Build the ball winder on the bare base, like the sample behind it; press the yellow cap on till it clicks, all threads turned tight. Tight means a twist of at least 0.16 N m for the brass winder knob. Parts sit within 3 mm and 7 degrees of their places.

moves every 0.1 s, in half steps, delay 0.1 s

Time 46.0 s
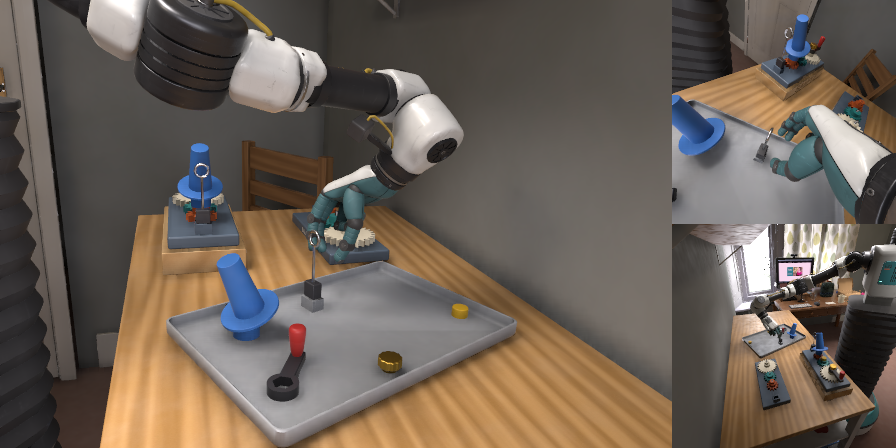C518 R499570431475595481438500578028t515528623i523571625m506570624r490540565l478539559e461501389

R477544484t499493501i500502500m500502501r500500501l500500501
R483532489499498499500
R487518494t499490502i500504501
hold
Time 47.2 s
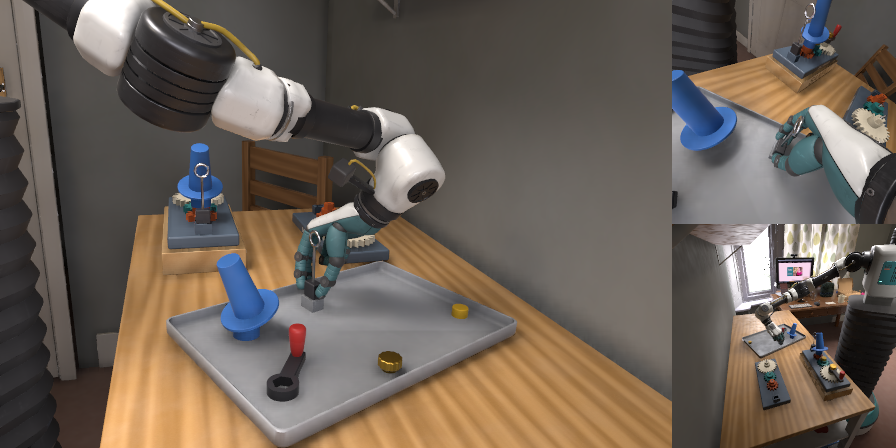C518 R496580428477595480437500577021t515529626i524564627m506564626r490540566l478539559e459505389

Rt501513495i499495497m500497497r500500497l501500498
R497496500t502521491i498491496m500493495
R496484502t502519493r500500497l501500497
R496470502t502519494i498488497m499490497r500500497
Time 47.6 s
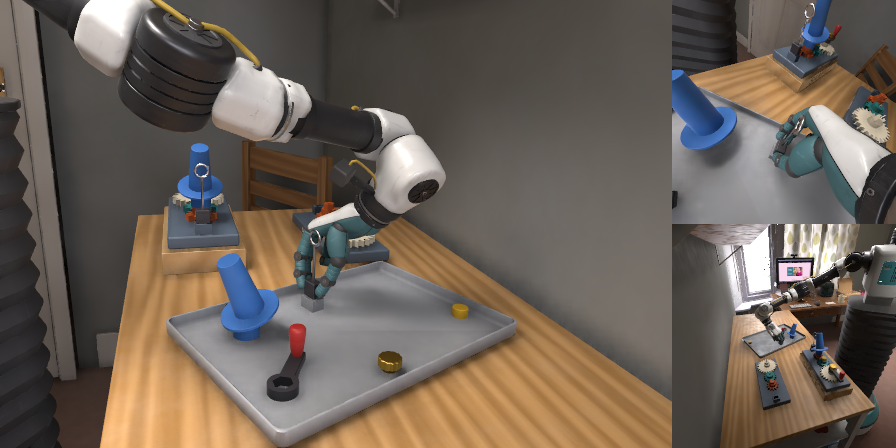C518 R496580428476595480437500577019t515531623i523565625m507565624r490540563l479539557e459505388

R499454501500502500500r500500497l501500498
R503448506500508500500r500500497l500500498
R514456518500520500500
R521472530500534500500r500501497l500500498
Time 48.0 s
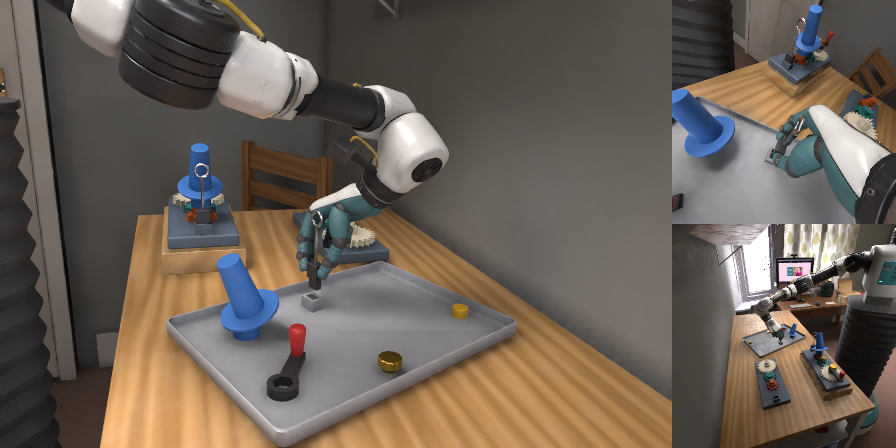C518 R497572430475595482441501581019t515530624i523564625m506564625r490540560l479540554e461498384

R533482544500548500500
R539482552500556500500l500501498
R544480556501562499500
R544480556501562499500r499501499
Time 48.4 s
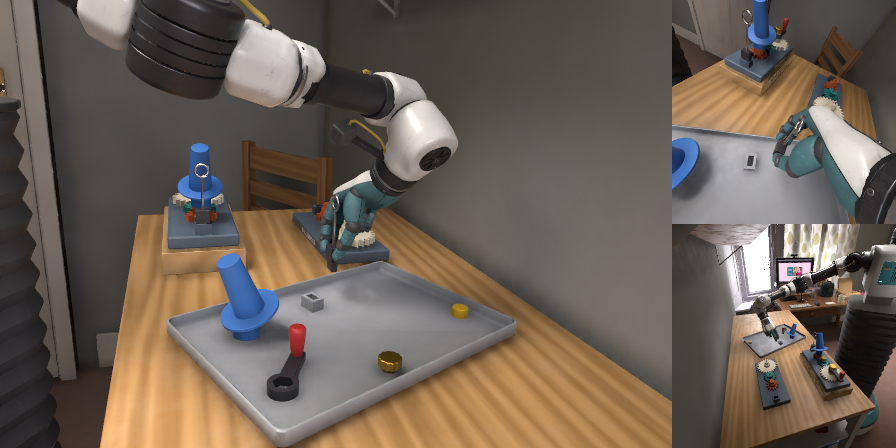C518 R505569440470595492475500597019t515530624i523564625m506564625r490541557l478540552e462496385

R544480556501562499500
R542480558500562500500r500501499l500501499
R544480556500564500500
R544480556501564499500
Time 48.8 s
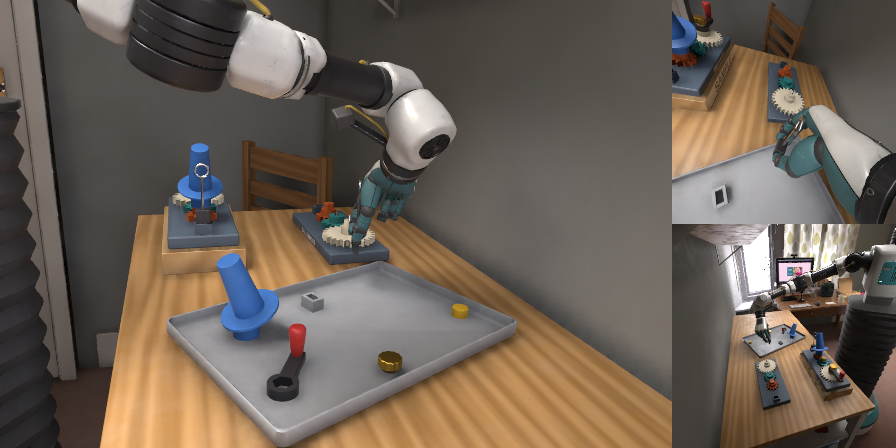C518 R514565452469595505517500598019t515530624i523564625m506564625r490542556l478541551e463495384

R542480558500564497500r499501499
R541482556500564497500
R539482558499562499500
R541480559501562499500
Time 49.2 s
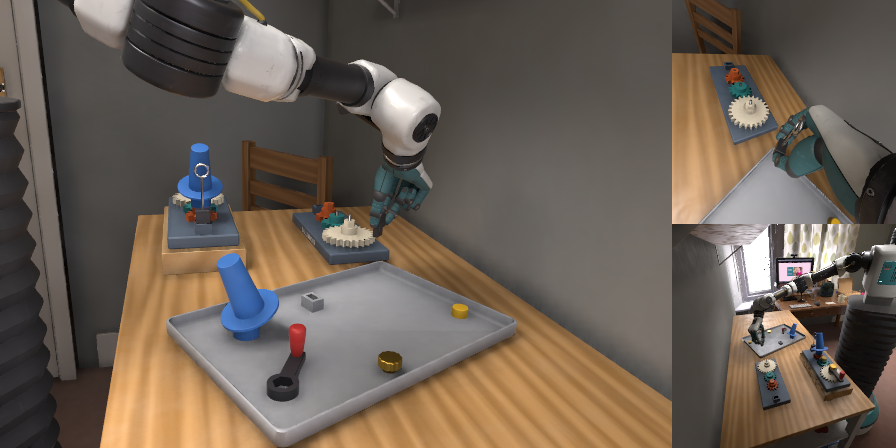C518 R523562463474595517558501582019t515530624i523564625m506564625r490543556l478542551e461499385

R542480560501564499500
R541482559500562497500
R536482555499558499500
R532484548499552499500
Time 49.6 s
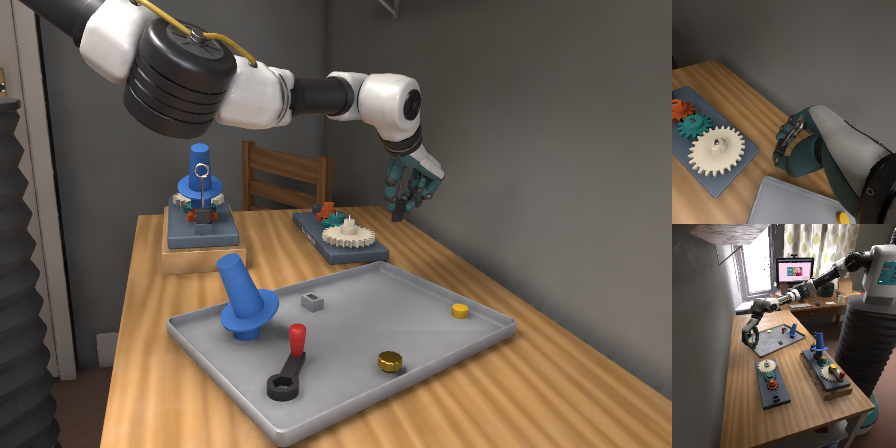C518 R532559475484595527586500551019t515530624i523564625m506564625r489543556l478542551e457510397

R526486540499544499500
R520490532499534499500
R512492522499524499500
R505494513499514499500
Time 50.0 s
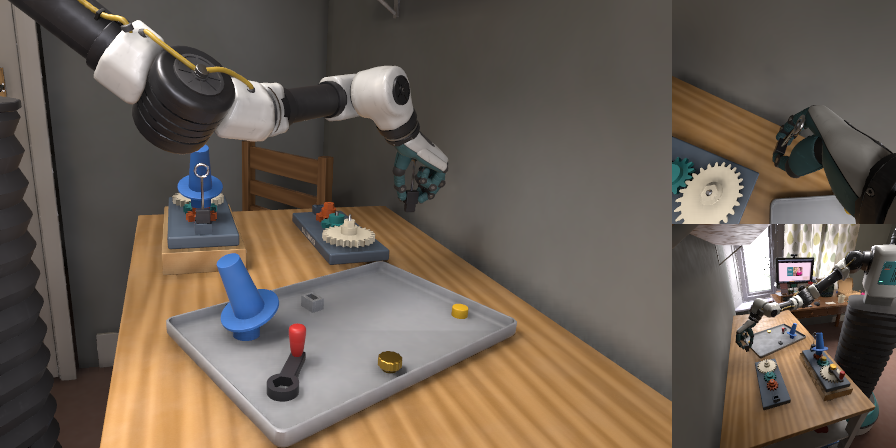C518 R538557482491595530596500528019t515530624i523564625m506564625r489543556l478542551e454515410

hold
R497494500501502499500
hold
R499496499
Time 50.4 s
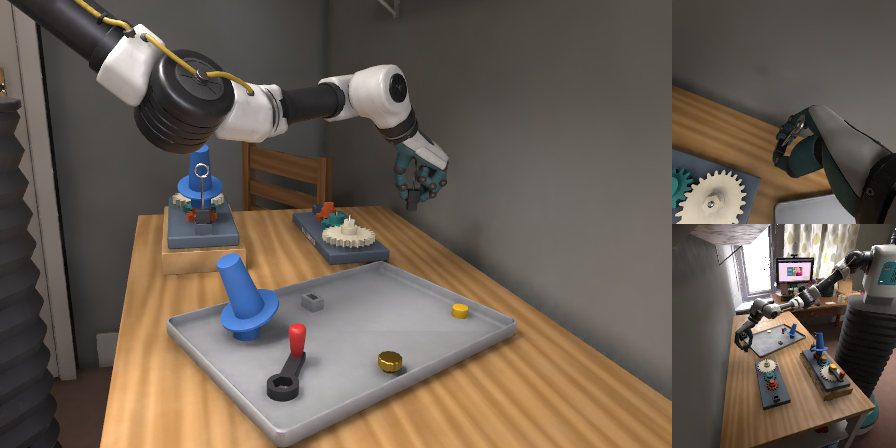C518 R538557483492595530597500525019t515530624i523564625m506564625r489543556l478542551e454515411

hold
hold
B501503501
B506511502
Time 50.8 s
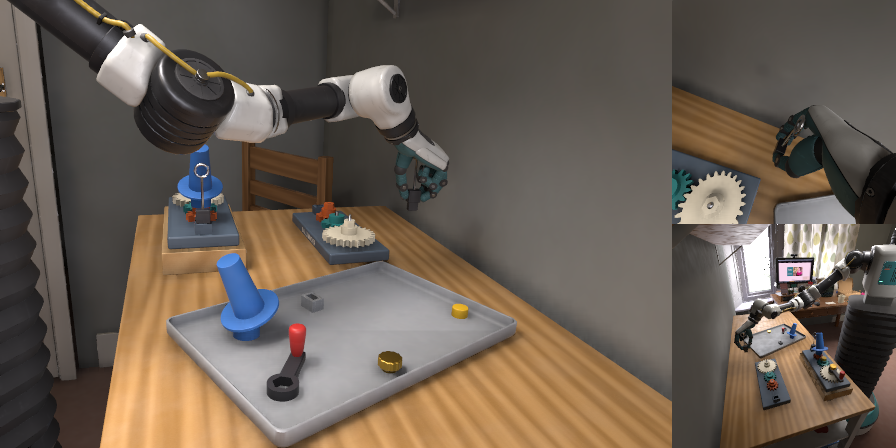C518 R538557483492595530597500525019t515530624i523564625m506564625r489543556l478542551e454515412

B512523505
B518536507
B523546509
B527553511
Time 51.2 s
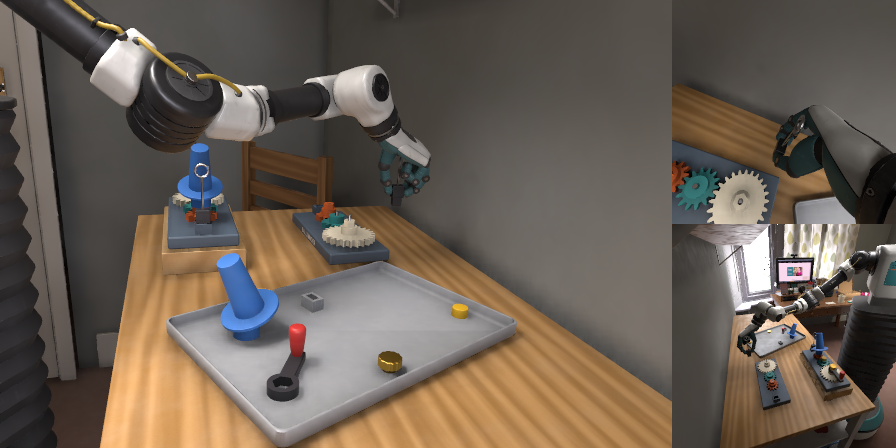C518 R527557498492595530596500527019t515530624i523564625m506564625r489543556l478542551e444515425

B528557512
B529559512
B527556511
B525550510
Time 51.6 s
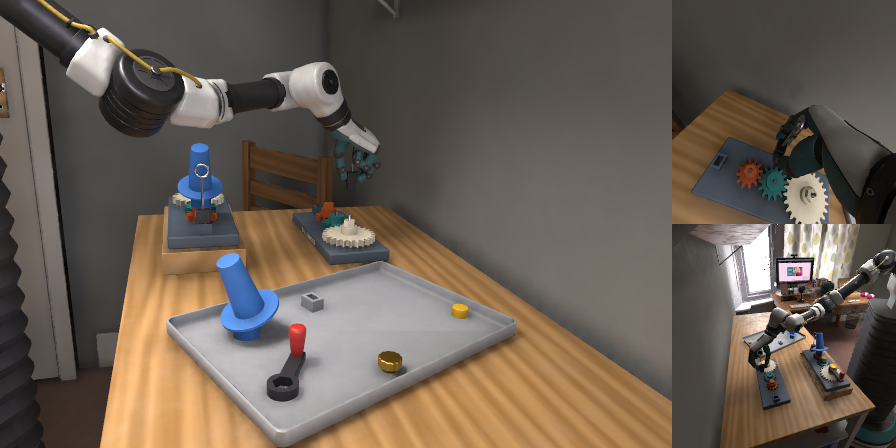C518 R506557524491595529595500530019t515530624i523564625m506564625r489543556l478542551e426515448

R500496494 B521542509
B516531507
B509519504
Rt501520494i499490497m500491496
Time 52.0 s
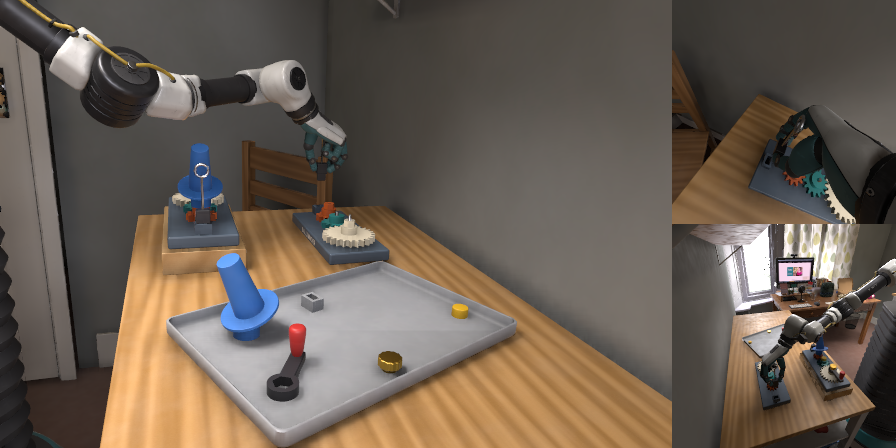C518 R493557540490595529595500532019t515530624i523564625m506564625r489543556l478542551e415515461

hold
hold
hold
hold
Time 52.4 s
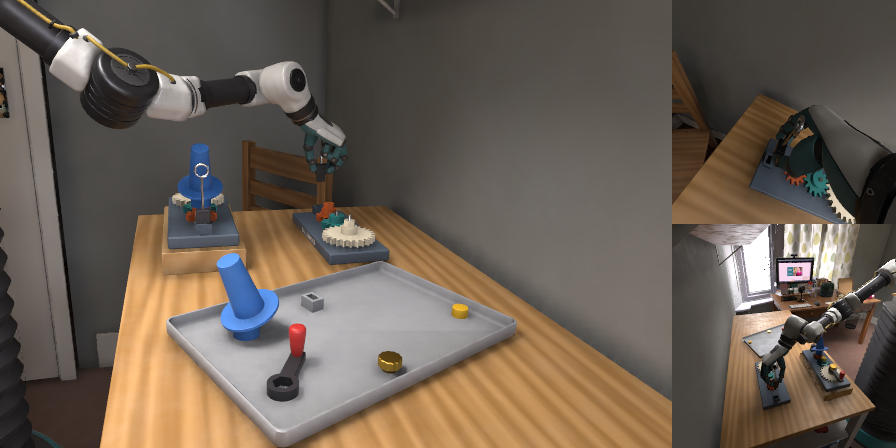C518 R494557538490595530595500532019t514530624i523564625m506564625r489543556l478542551e415515461

hold
hold
hold
hold
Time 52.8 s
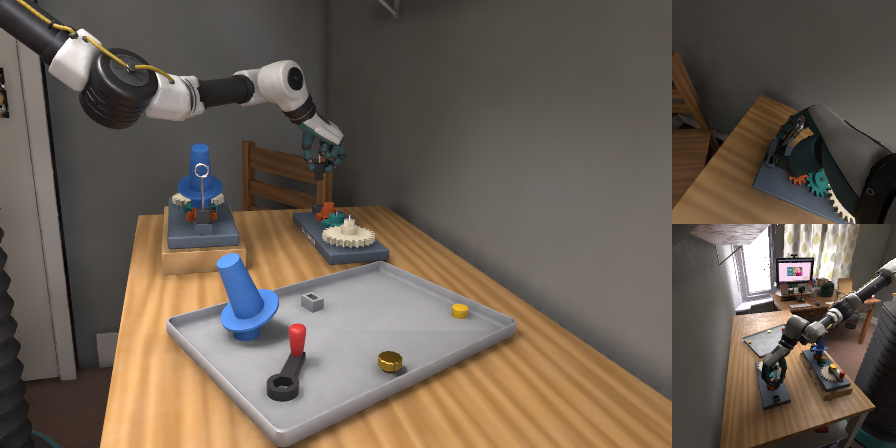C518 R493557539490595529595500532019t514530624i523564625m506564625r489543556l478542551e415515461

hold
R499510499
R499524499
R498544496
